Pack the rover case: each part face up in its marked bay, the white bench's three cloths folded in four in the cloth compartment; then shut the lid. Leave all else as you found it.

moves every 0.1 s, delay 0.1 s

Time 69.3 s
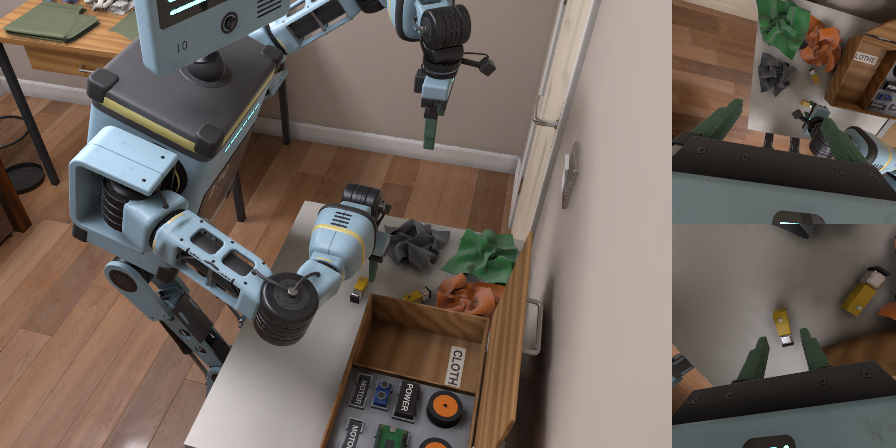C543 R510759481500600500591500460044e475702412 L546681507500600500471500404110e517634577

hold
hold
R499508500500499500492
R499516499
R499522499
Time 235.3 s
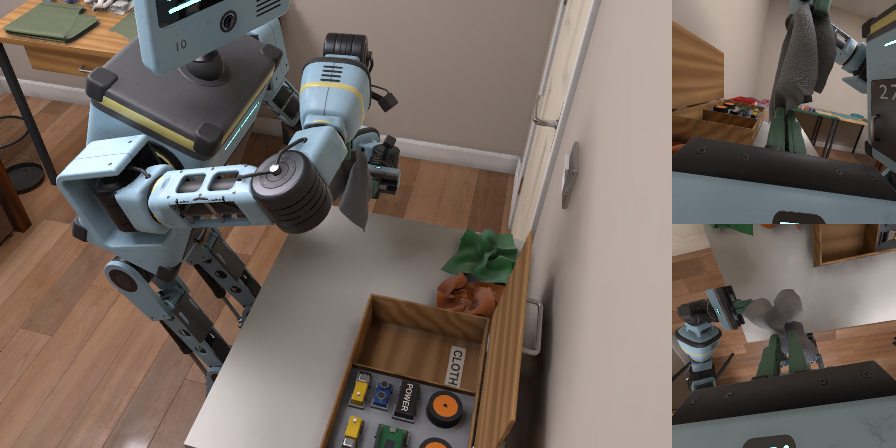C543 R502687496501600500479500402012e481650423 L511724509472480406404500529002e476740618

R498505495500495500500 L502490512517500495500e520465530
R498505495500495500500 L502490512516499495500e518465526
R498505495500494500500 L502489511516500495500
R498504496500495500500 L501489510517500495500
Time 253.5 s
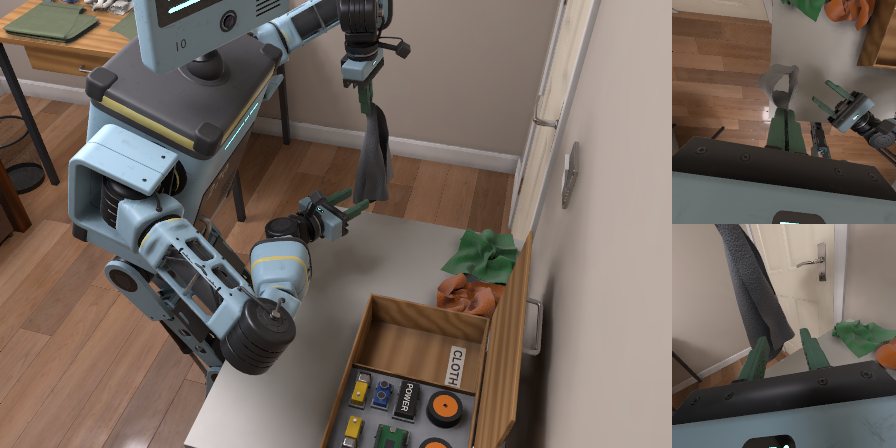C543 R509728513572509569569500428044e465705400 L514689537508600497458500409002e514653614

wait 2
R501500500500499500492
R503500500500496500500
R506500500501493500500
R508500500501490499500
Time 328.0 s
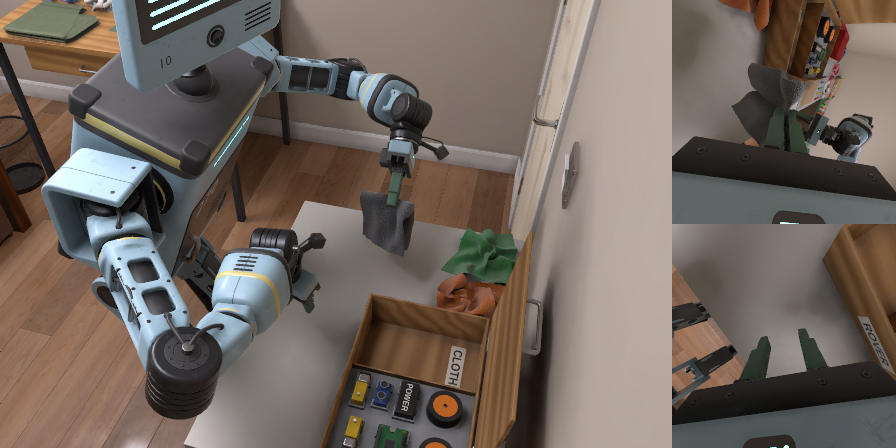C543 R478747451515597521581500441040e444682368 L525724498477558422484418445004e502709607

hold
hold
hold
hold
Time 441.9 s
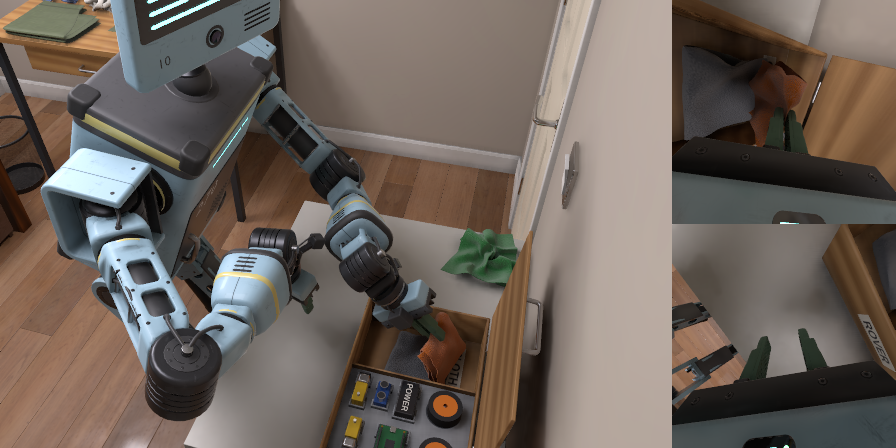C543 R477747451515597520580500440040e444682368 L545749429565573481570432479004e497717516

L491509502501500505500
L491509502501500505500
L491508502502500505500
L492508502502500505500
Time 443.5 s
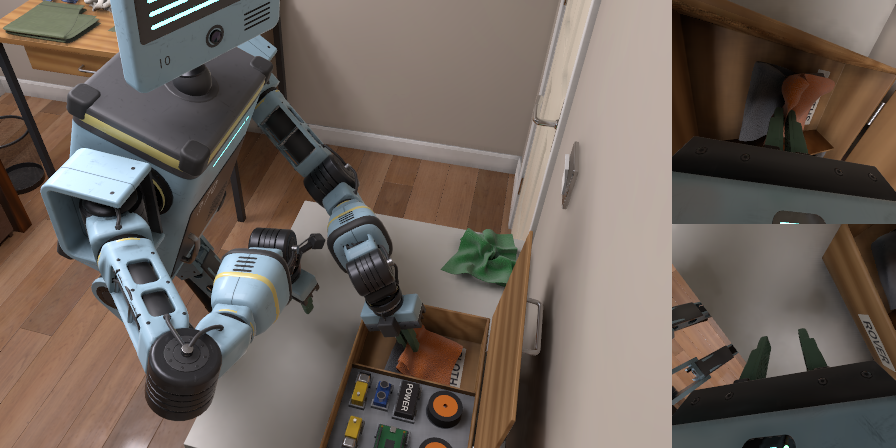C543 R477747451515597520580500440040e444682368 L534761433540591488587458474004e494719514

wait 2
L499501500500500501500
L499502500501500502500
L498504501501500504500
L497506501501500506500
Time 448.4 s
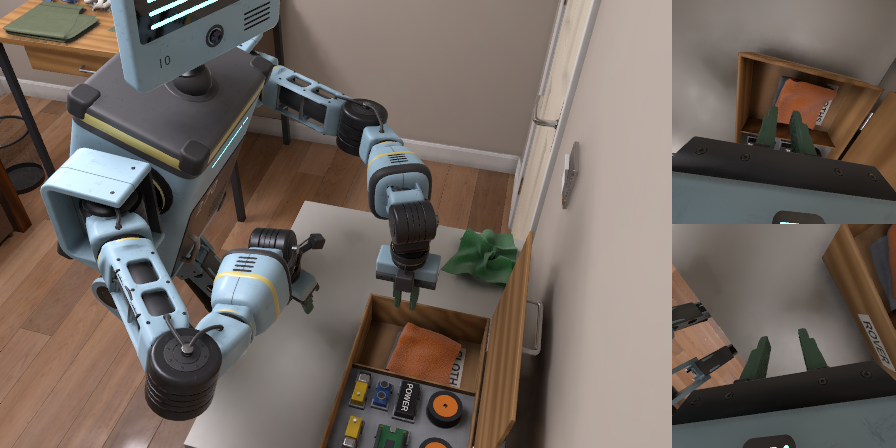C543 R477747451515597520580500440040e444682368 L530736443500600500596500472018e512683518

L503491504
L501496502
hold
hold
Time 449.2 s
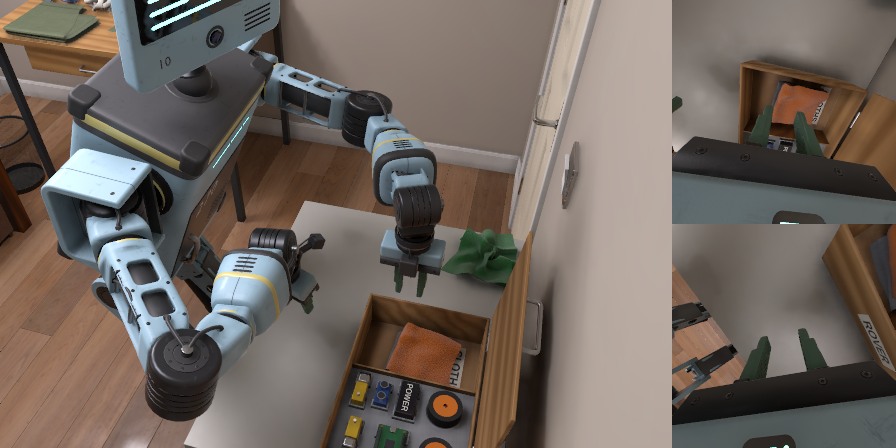C543 R477747451515597520580500440040e444682368 L532732447500600500594500466030e514682523

L503497516499514500500
L503497517499515500500
L503497518499515501500
L503497518499515501500
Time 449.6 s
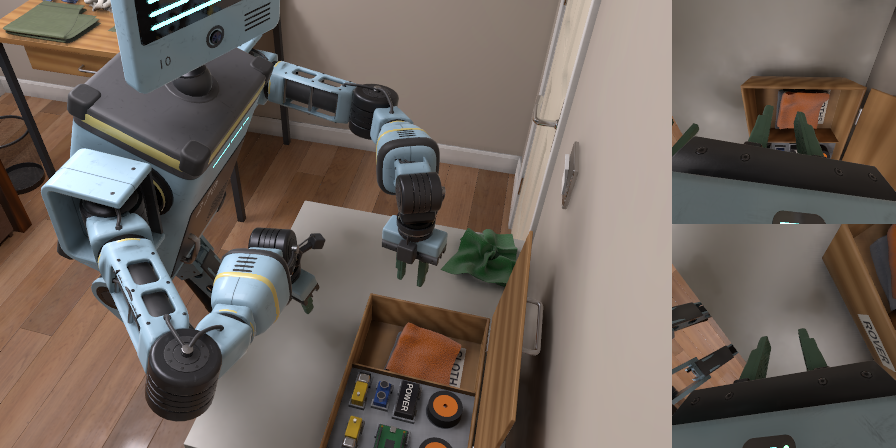C543 R477747451515597520580500440040e444682368 L533731454500600498585499447030e518683531

L503497518499515500500
L503497517499515500500
L503497517498515500500e506497520
L503498518498515500510
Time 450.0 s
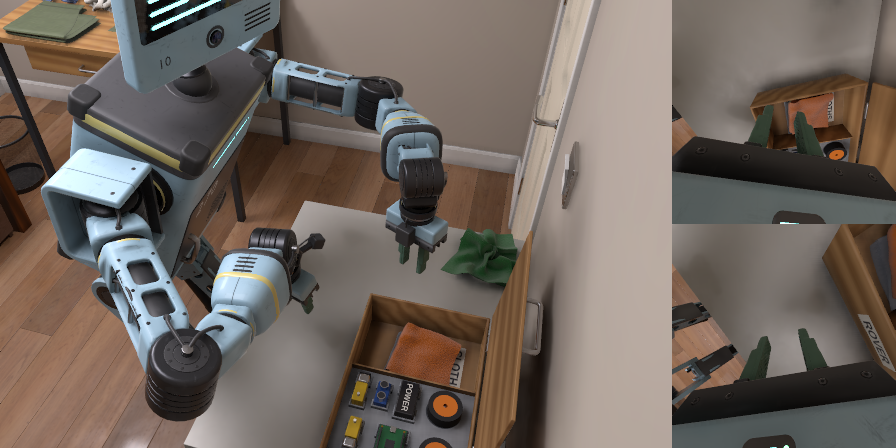C543 R477747451515597520580500440040e444682368 L534729462499600496570498429030e521683541

L502498518498515499500
L502499517497514499500
L502499516496514499500
L501500516496514499500
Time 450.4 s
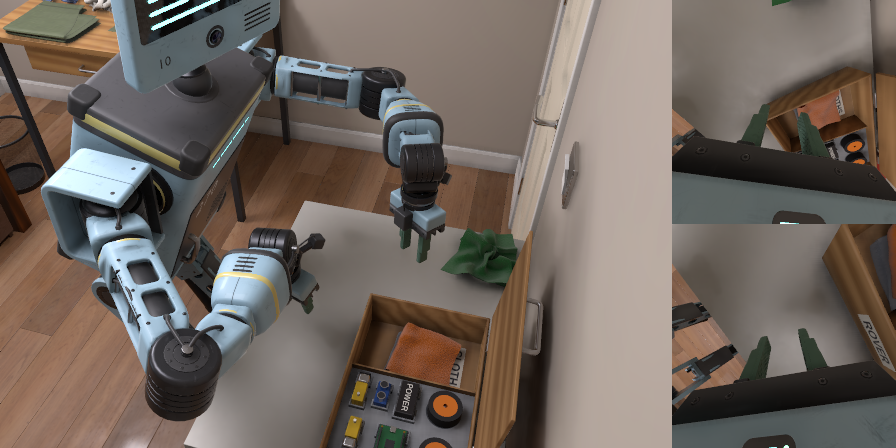C543 R477747451515597520580500440040e444682368 L535729469499600492552494415040e523684551

L501500517496514499500
L501500517496515500500
L501500517496515500500
L501500517496514499500
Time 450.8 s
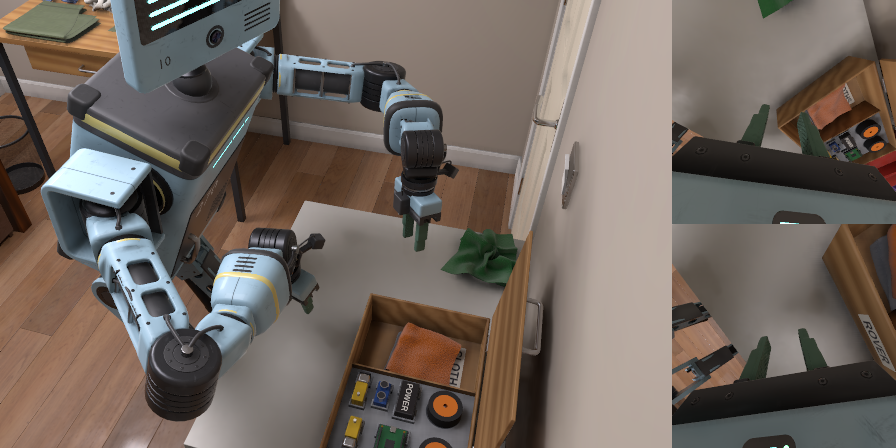C543 R477747451515597520580500440040e444682368 L536729476497599486534488407040e523685558

L501500517496514499500
L501500516496514499500
L501500515496514499500
L501500514496512499500e498499518
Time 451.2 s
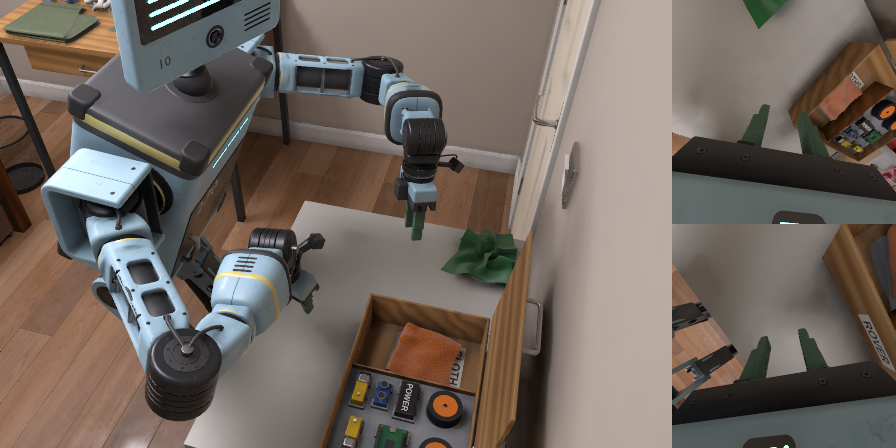C543 R477747451515597520580500440040e444682368 L536729484495598480510480402040e523688570

L501500511497509500500
L501499507499506500500
L500500503500503500500
hold
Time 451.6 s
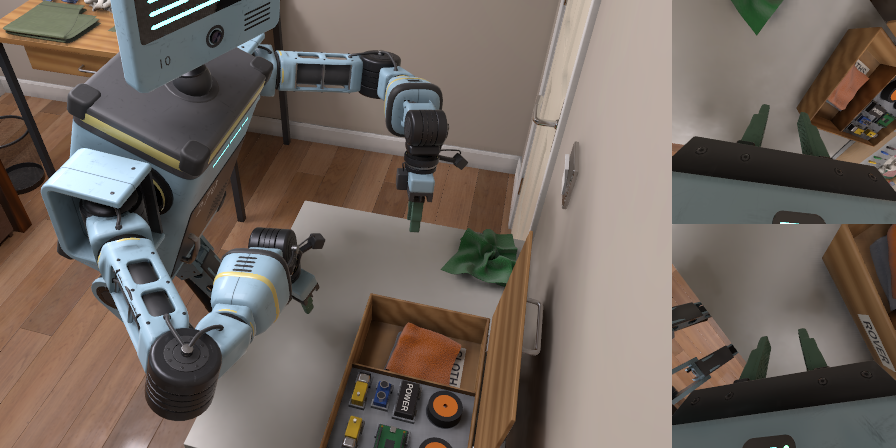C543 R477747451515597520580500440040e444682368 L537728488493597477498477403040e522687575

hold
R502499501500500500510 L499500502498501500500
R505498503501501499500 L499500504496504499500
R510496506502502499500 L498501508494507498500
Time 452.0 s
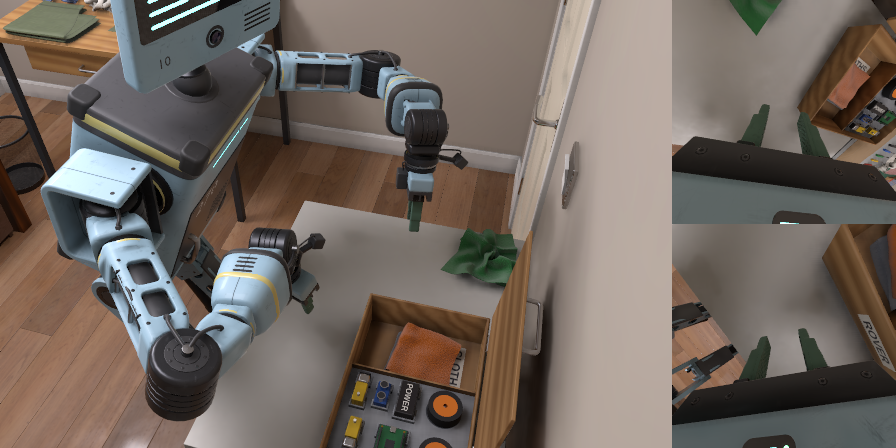C543 R478747451515597520580500440050e445682368 L536728489492597475496475403040e522688577

R514495508502502498500 L497501511491509497500
R516494509502503498500 L496501513489511497500
R516493509503503498500 L496501513489512496500
R516493509503503498500 L495501513489512496500
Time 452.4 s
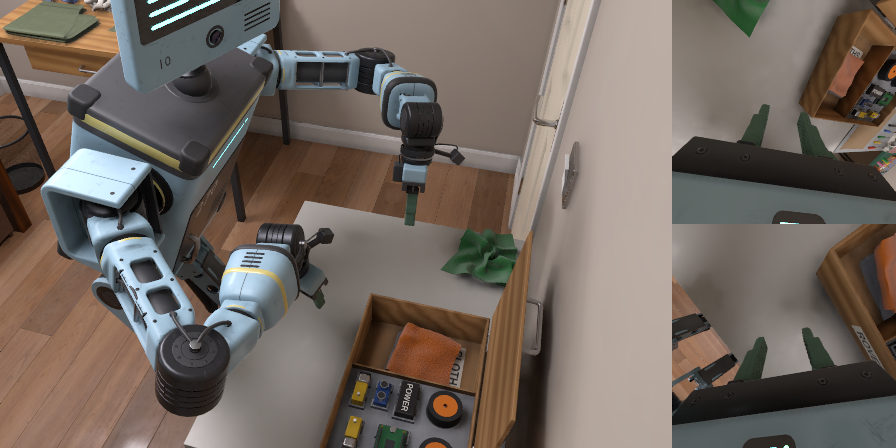C543 R484744455519596523578500437050e449682370 L535729494492593463480462410040e518692588

R517494509502503498500 L495500513489512497500
R517494509502503497500 L495501513489512497500
R517493509503503497500 L495501513488512497500
R516493509503503498500 L495501513488512497500
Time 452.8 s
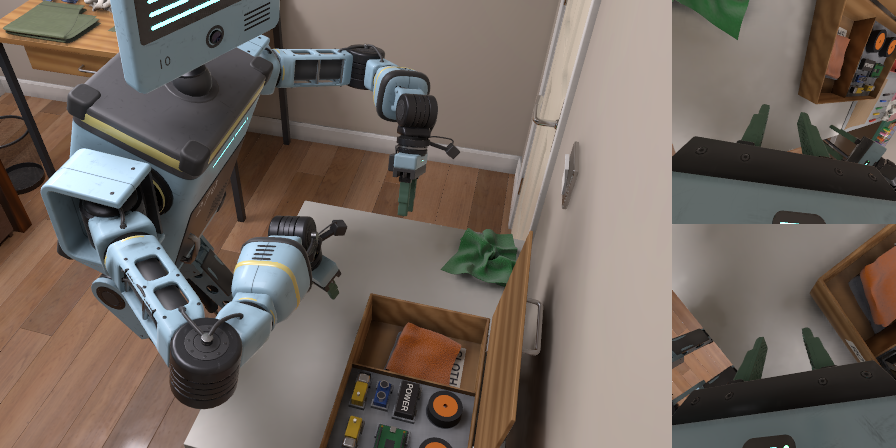C543 R492742459524594526575499433050e452682373 L533729499488585449462449423040e512696600

R517494509503503498500 L495501514489512496500
R518495509503503498500 L495501513489511496500
R519496510503503497510e510498508 L495501512488510496500
R521498510502502497500 L494502511488510495500
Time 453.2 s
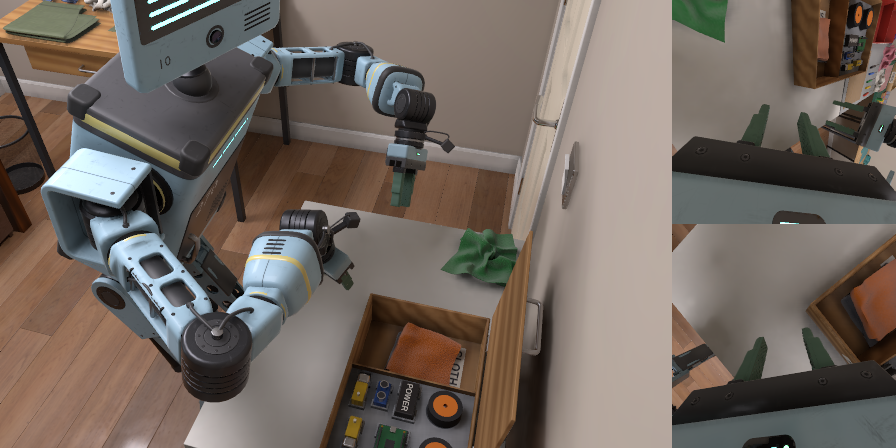C543 R499739463528592529571500430050e457682376 L530729505483576437447439441040e505699609

R523499510502502497500 L494502510487509494500
R525501510503503497500 L494503508486507493500
R525502510503503497500 L494503508486507493500
R525502510503502497500 L494503508487507493500
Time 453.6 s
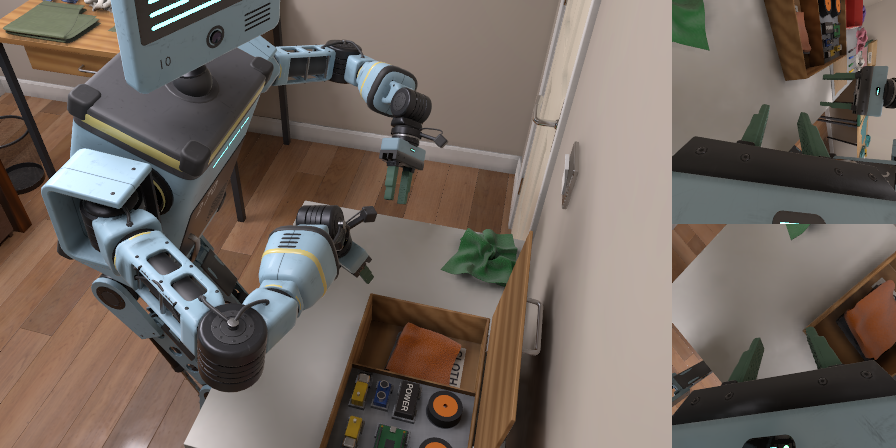C543 R510739467533589531569500427060e462683380 L528730509481563425435435461040e497701617

R525502510503502496500 L494503508487506493500e484502514
R525502510503503496500 L493503508486506492500
R525502510503503497500 L493503509486507492500
R526503510503502497500 L493503509486507493500
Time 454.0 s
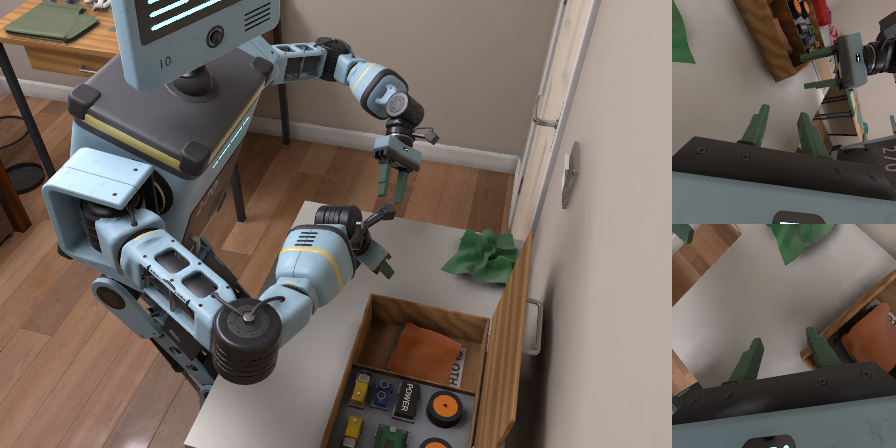C543 R521740472538586534566500425060e466686385 L525732513480549415424437482040e490703623

R526502510503502496500 L494502508486507493500
R525502510503503496500e510503513 L494503509486506492500
R525503510503503497503 L493503509486506492500
R525505511502502497500 L493503507487505492500
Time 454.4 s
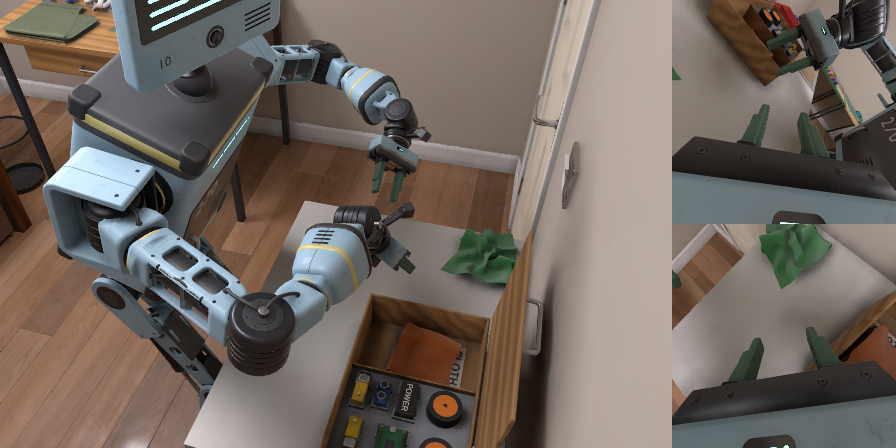C543 R533741476544583536563500422060e470688391 L522733517475532409417444503040e484707625

R526507511502502497500 L494502505487504492500
R526509510 L495502503486502491500
R526511510501501498500 L496502502485500491500
R526512510502501497500 L496502502486500491500
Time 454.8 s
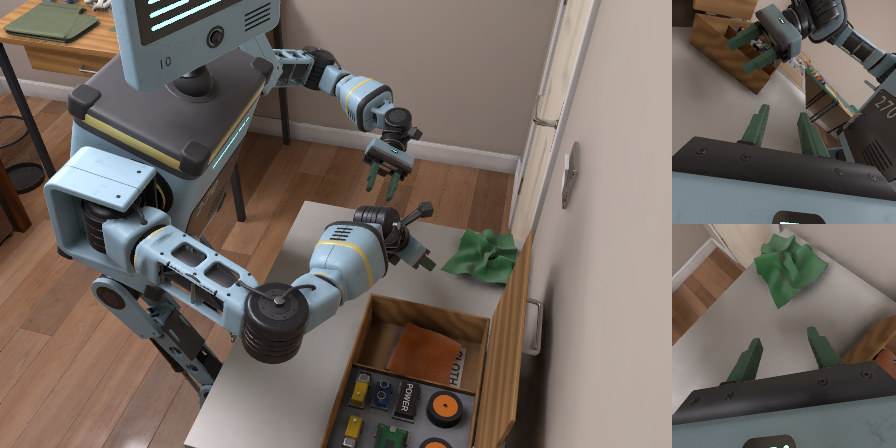C543 R544744481547580537561500421063e475692399 L520734519474515405411458517040e479714625

R526512510502501497500 L496502502486500491500e485524493
R526511511501501498500 L496502502485500491500e482530489
R525512511501502498500 L495502502485500491500e482531486
R526512510501502497500 L496502502486500491500e482530483
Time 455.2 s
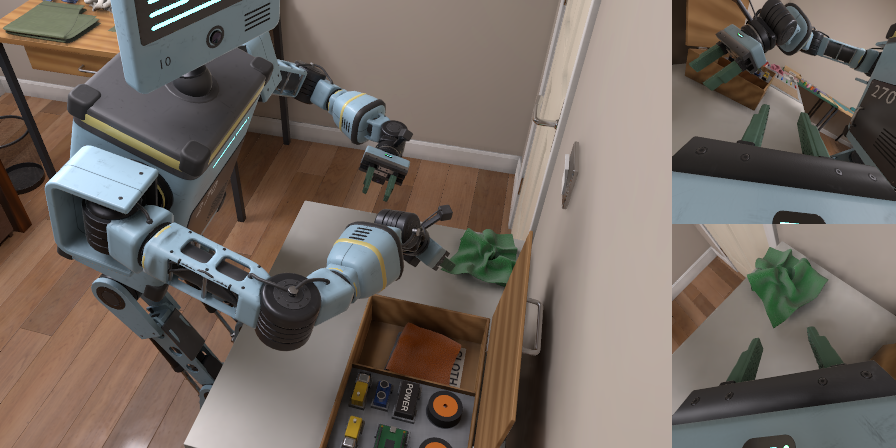C543 R556750486550578538560500420063e479696409 L518734520475497403406475525040e472725621

R526512510502501497500 L495502502486500491500e483530480
R525511510502501498500 L495502502486500492500e484529478
R522510509 L496503502488500493500e486526478
R516507507501501499500 L497502502491500494500
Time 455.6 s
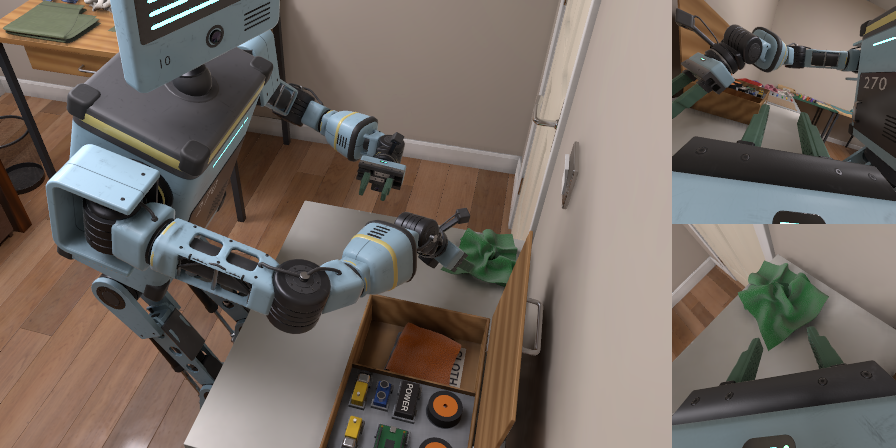C543 R567755490553575539559500419063e481699420 L516735521474480406404493528040e464738612

R510505504 L498501501494500497500
R505502501500501499500 L499500500497501499500
R502500501
hold
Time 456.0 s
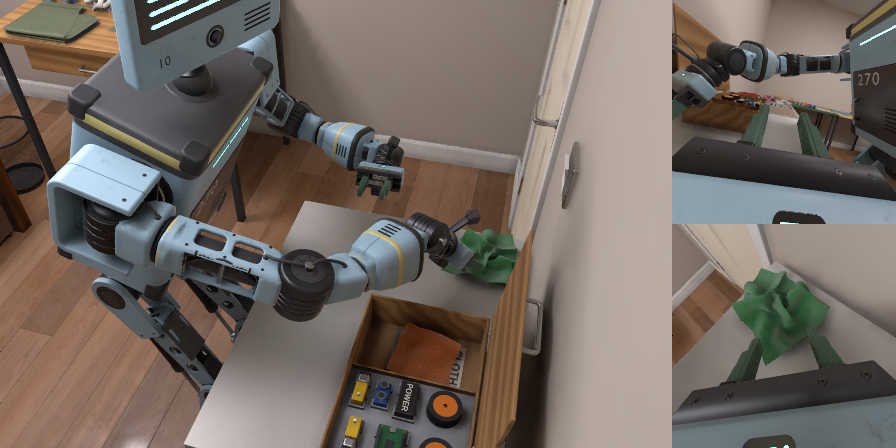C543 R571757492554575539558500418063e482700423 L515735522472474408404500529040e464740609

hold
hold
R502502501500500500491
R504504502
R506507504
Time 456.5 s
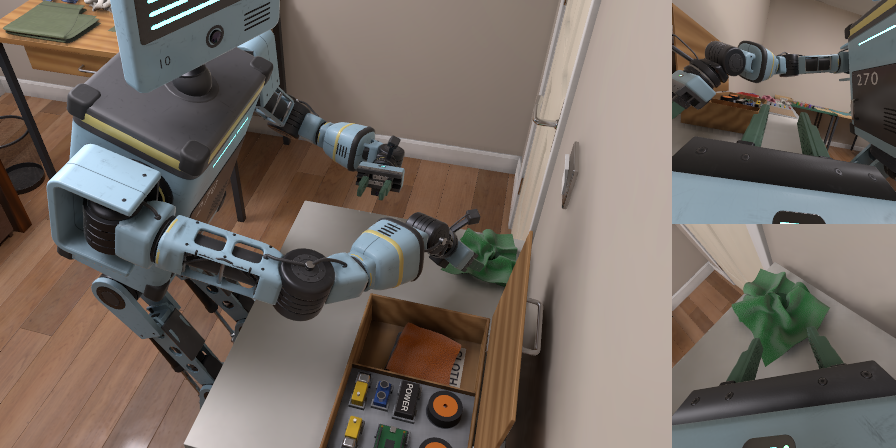C543 R572757492554575538558500418061e482701424 L515736522472474408404500529040e464740609

R508510506500500499500
R509512507
R509512506
R508512505
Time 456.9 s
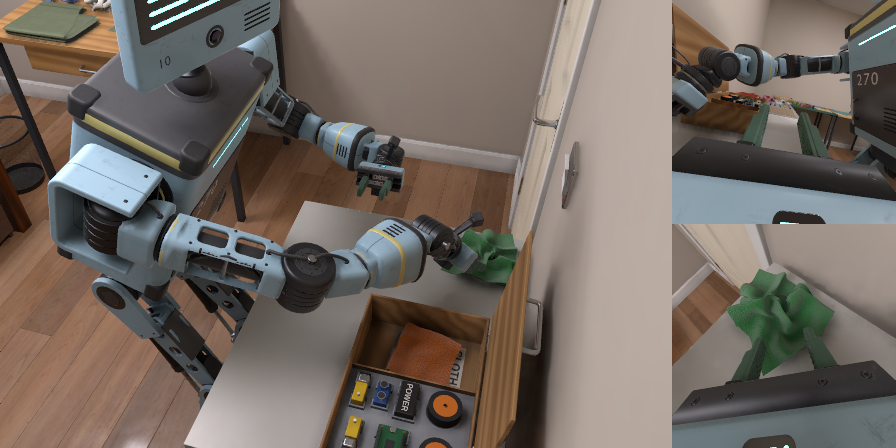C543 R575762495555574539558500418054e482704433 L515736522472474408404500529040e464740609

R506511504
R504509503
R502509501
R501507500
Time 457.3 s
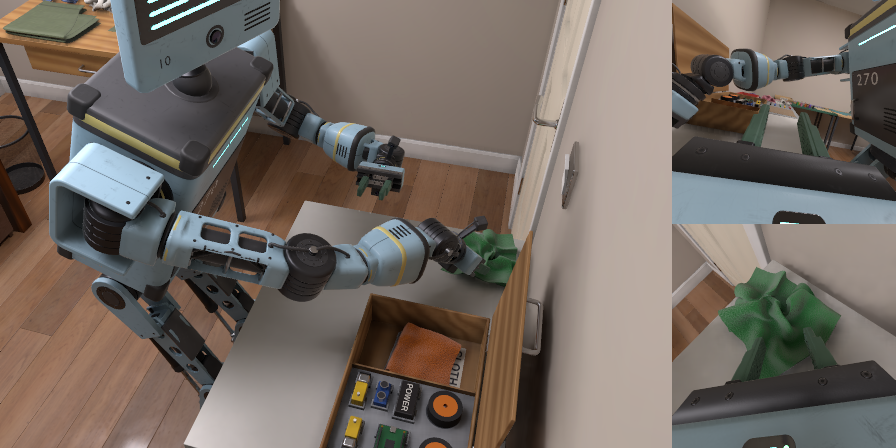C543 R578766496555574539558500418054e482706439 L515735522472474408404500529040e464740609

R501503500
R501501500
hold
hold
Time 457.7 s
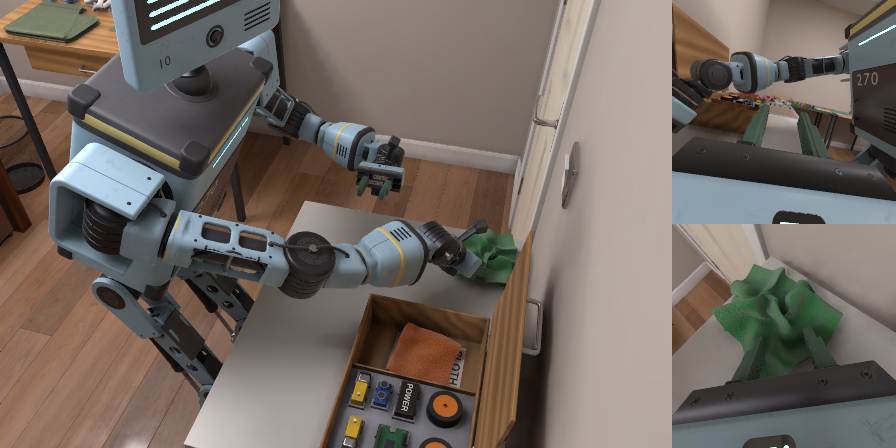C543 R578768496555574539558500418054e482706441 L515736522472474408404500529040e464740609

hold
R500501500
R500503500
R500505500
R500504500
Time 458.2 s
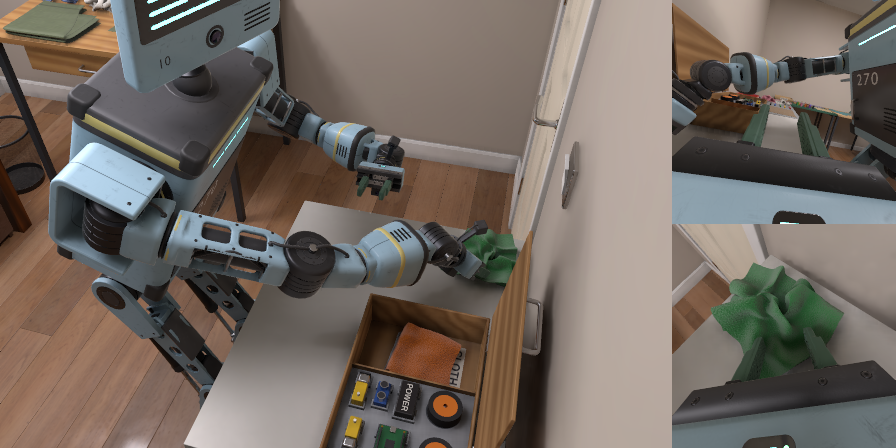C543 R578769496555574539558500418054e482707441 L515736522472474408404500529040e464740609

R500503501
R500503500
R500503500
R500502500
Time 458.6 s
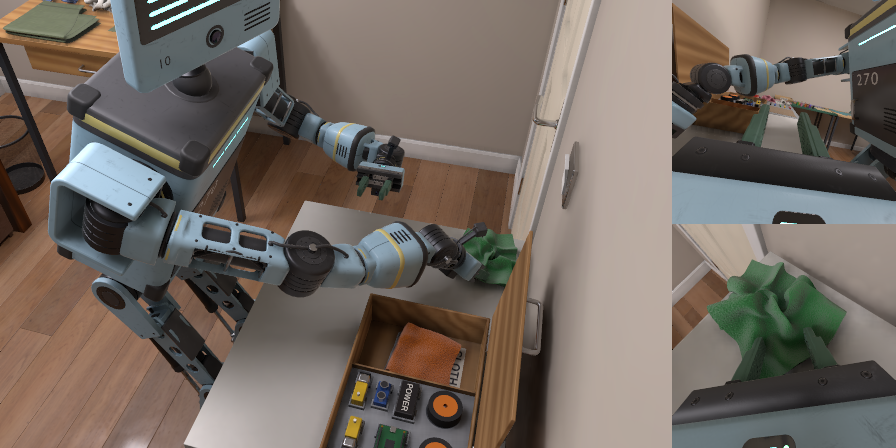C543 R578770496555574539558500418054e481708442 L515736522472474408404500529040e464740609

R500502500
R500502499
R500502500
hold
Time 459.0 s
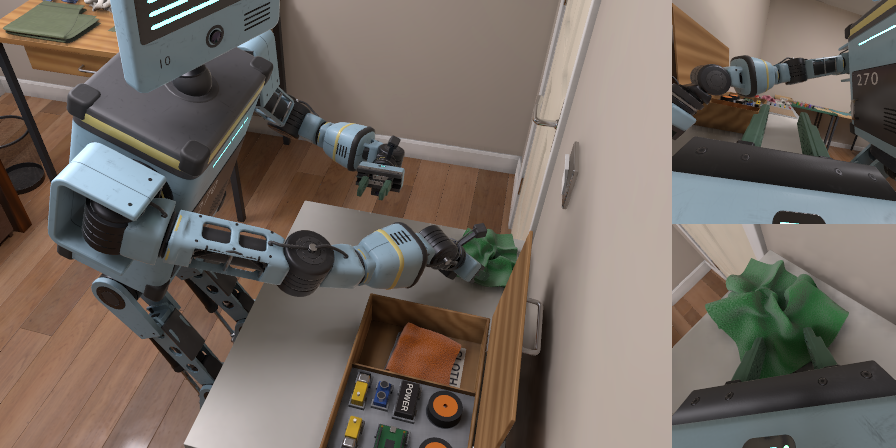C543 R578771496555574539558500418054e481708443 L515735522472474408404500529040e464740609

R500500500
hold
hold
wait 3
R500500500500500500494
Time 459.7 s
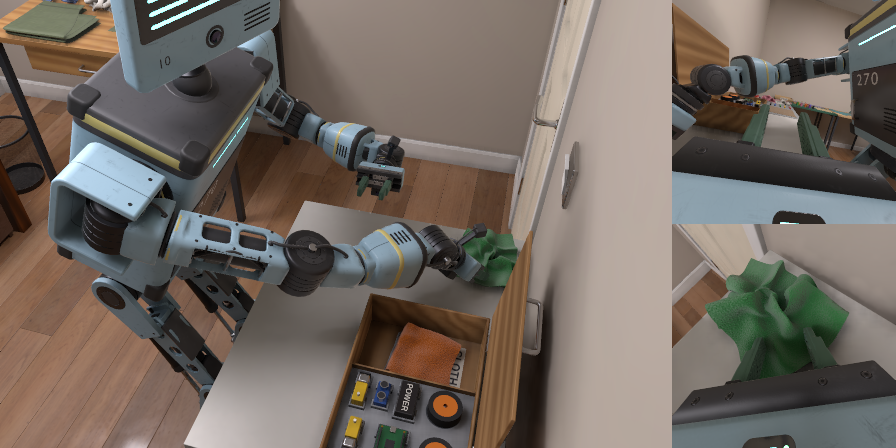C543 R578771496555574539558500418054e481708443 L515736522472474408404500529040e464740609

R500501500
R500502499
hold
R500502500499500500496
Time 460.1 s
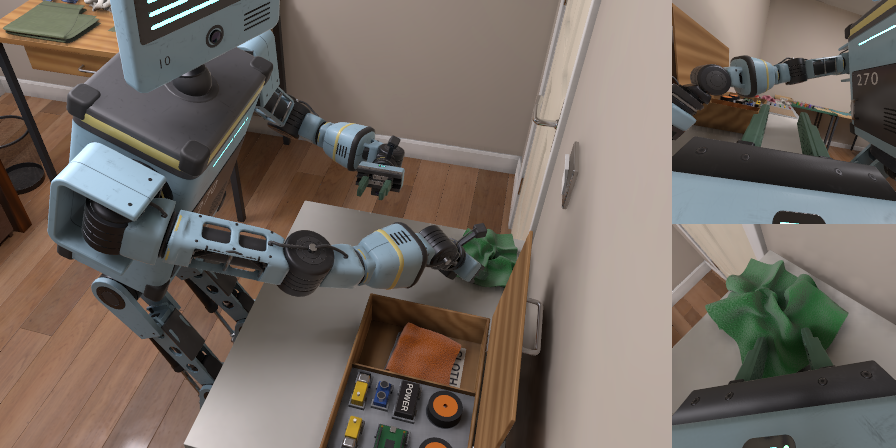C543 R578771496555574539558500418048e481708443 L515735522472474408404500529040e464740609

hold
R500503499500500501494
hold
R500502499499500500495
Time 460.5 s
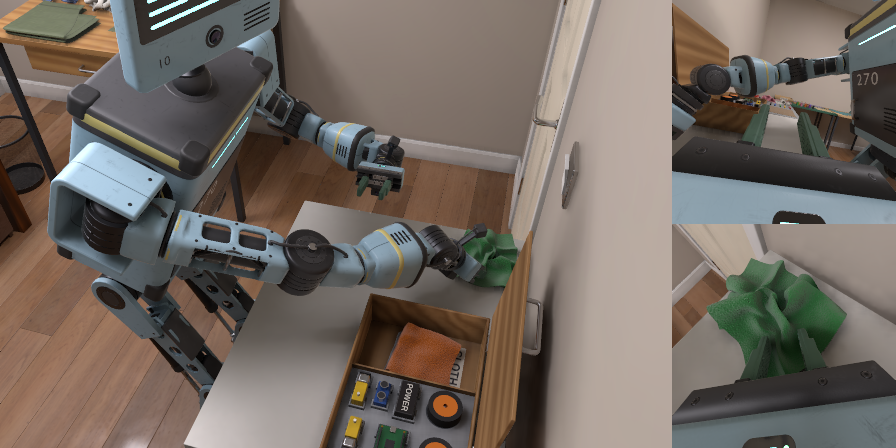C543 R578771496555574539558500418038e481708443 L515735522472474408404500529040e464740609

hold
R500503500500500500495
hold
R500502499499500500494
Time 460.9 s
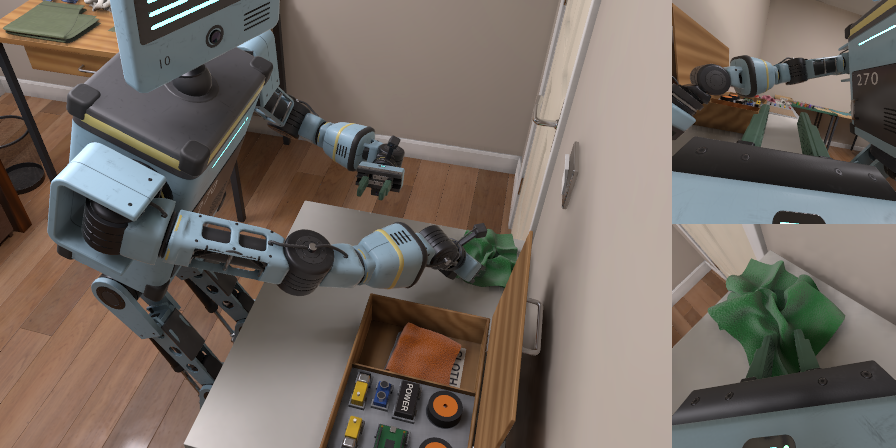C543 R578771496555574539558500418029e481708443 L515735522472474408404500529040e464740609

hold
R500502499500500501496
hold
R500502500499500500494
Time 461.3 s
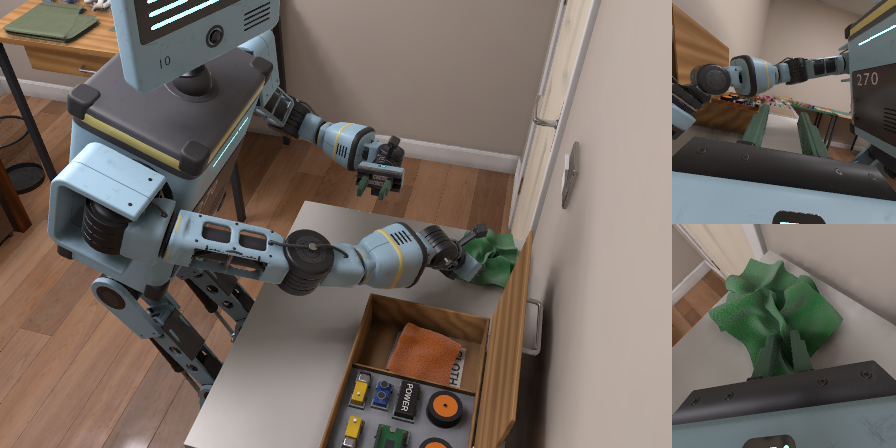C543 R578771496555574539558500418019e481708443 L515735522472474408404500529040e464740609

hold
R499503500500500500496
hold
R499502500500500501497
